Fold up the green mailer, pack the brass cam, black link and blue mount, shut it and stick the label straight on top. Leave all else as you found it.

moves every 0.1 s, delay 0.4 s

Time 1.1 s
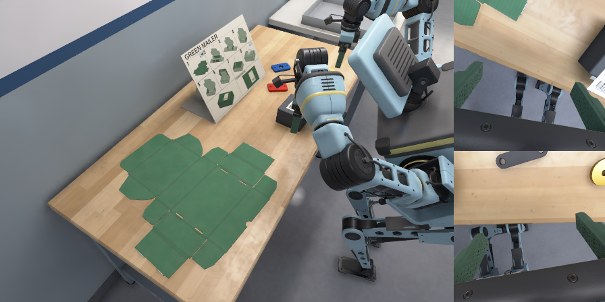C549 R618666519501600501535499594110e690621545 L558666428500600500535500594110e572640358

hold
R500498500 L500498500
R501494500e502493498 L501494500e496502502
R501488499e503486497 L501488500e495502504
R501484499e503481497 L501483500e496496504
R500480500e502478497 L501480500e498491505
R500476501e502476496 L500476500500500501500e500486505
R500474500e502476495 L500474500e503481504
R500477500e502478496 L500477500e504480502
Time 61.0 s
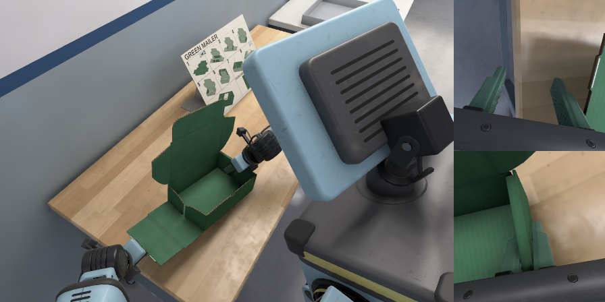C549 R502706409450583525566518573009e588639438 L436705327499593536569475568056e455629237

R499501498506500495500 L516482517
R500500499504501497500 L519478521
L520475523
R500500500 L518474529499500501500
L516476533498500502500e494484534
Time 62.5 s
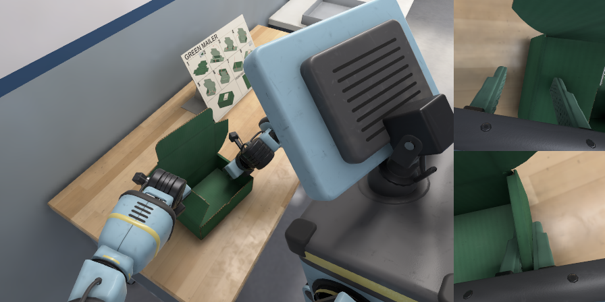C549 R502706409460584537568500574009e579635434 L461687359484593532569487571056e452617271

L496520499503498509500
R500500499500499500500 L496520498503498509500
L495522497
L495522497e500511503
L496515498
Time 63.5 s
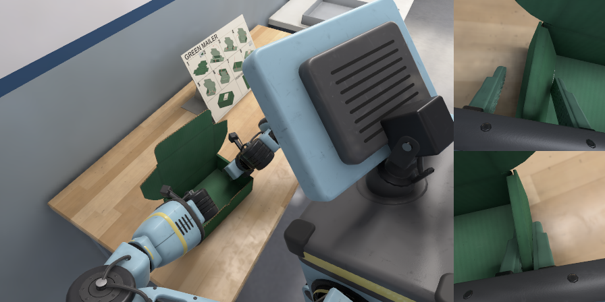C549 R501706408460584537567500574009e579636434 L461704363460584537567499574057e452626280

L500500500499500500460
L499500500499500500464
hold
hold
L498505498
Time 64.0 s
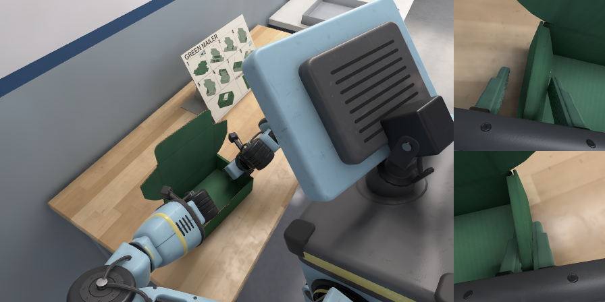C549 R501706408459584536567500575009e578636434 L462704363460584537567499574029e452626281

L500509499
L501514500
L501518500
L500520500
L500519500500500499504
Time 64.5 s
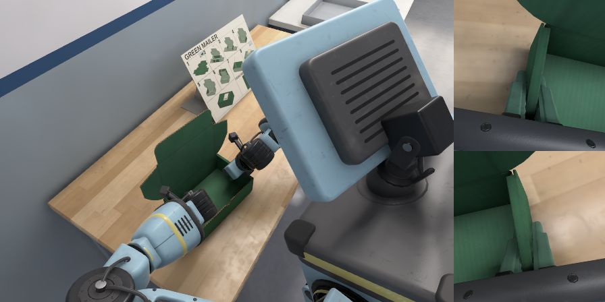C549 R501706408460584537567500574009e578636434 L461704362459584536566500575009e452626280

L500519500
hold
hold
hold
hold
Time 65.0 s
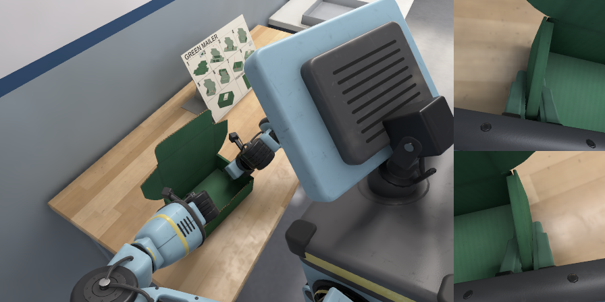C549 R502706408460584537567500574009e579636434 L461707362459584536566500575010e452628281

hold
L499516500501501501510
L499516500501501501505
L499516500501500501500
hold
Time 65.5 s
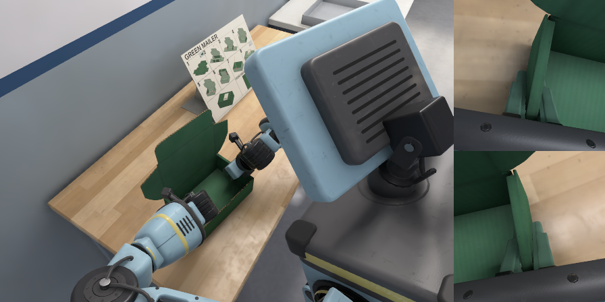C549 R502706408460584537567500574009e579636434 L461707362460585535566500575010e452628281

hold
hold
L497511500
L497504500e500501501
L497500500e500499501
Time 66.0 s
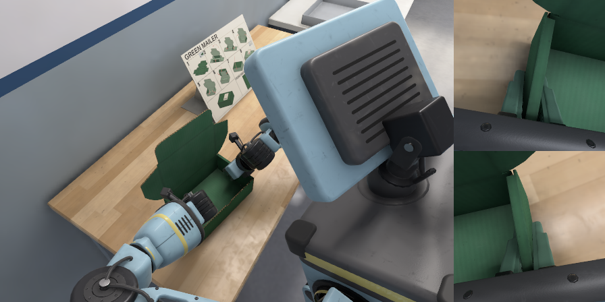C549 R502706408460584537567500574009e579636434 L461708362462586535567499574014e452628281

L498500501e500501500
Le500502500
hold
hold
R499501500500500500540 L499502500501500501516
R499501500500500500540
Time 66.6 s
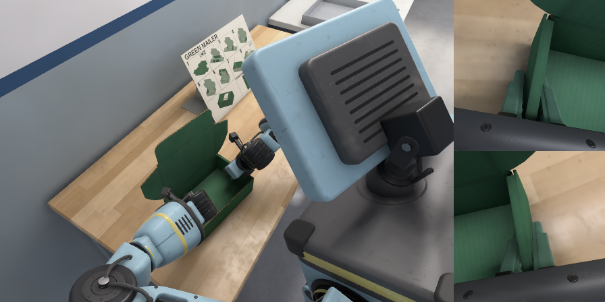C549 R502706408460584537567499574009e579636434 L461707362460585535567500575014e452627281

R500500500500500500540 L500503500
R500500500500500500540
R500501500500500500540
R500501500500500500539
hold
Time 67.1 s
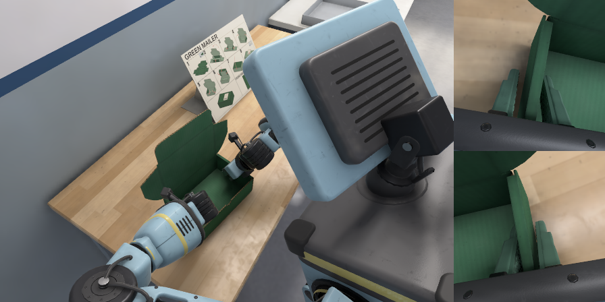C549 R501706408460584537567500574039e579636434 L461707362460584536566500575030e452627281

hold
hold
hold
R503491498 L502494498
R507474494 L506478494
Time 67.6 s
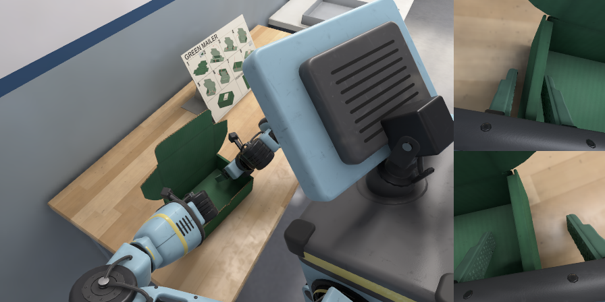C549 R501706408460584537567500574092e579636434 L461707362460584536566500575030e452627281

R510460492e506476504 L509464492e499478490
R511456491e506472503 L510461491e500475491
R511458498e510474504 L507460491e501475488
R513463509499502499500e517479506 L502458491499500499500
R519473524498505499500e529485510 L494461484498500498500
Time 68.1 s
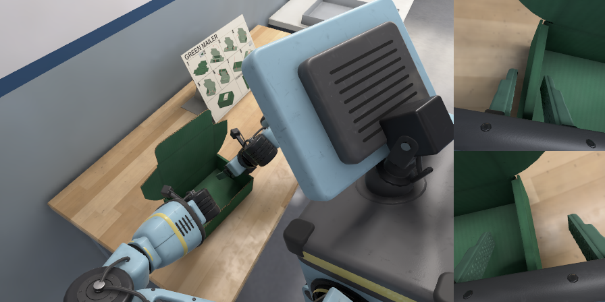C549 R504696406459584537567500574092e580630436 L463698360460584536567500575030e452622278

R528486541497508498500e542493513 L484467472497500497500
R534496550497510498500e551499514 L477473461496499496500
R536499551496511498500e551501510 L476476458495499495500
R536498551496510497500e552501507 L475476458495500495500
R536497552497510498500e549503503 L474475458495500495500
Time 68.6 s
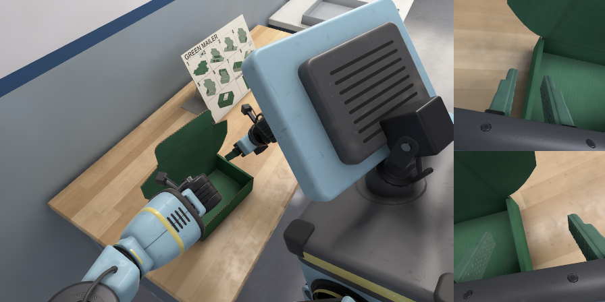C549 R514679415463585537572501570092e594620440 L461677351462586534567500575030e453610264

R536498552497511498500e544504500 L474475457495499495500
R536499551497511497500e539504498 L474476457495499495500
R535497551497510497500e535503496 L473475458496499495500
R536497551496510498500e532503495 L474476457495499495500
R536498551496510498500e527502495 L474476458495499495500e509512478
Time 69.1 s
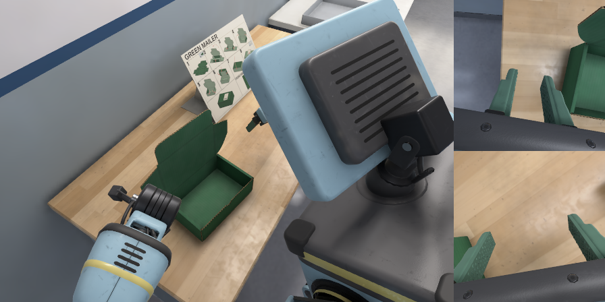C549 R535678442473589537584503554092e622622443 L448663327470592526566500575030e458609237

R536499551497511498500 L474476457495499495500e507514483
R535496550497511498500 L480480467496500496500
R536498550497510497500 L490492484
R536499550497510497500
R537500548497510498500
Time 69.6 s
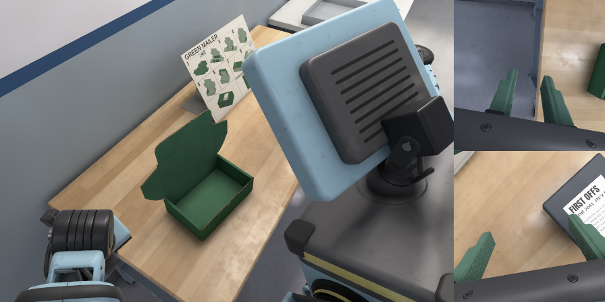C549 R555676470483593534593503536092e639623440 L433649304479596519565499576030e464614221

R539501546497509498500
R540504542497508498500e503499499
R543508538498506499500e506499498
R546510536499505499500
R549514532499504499500
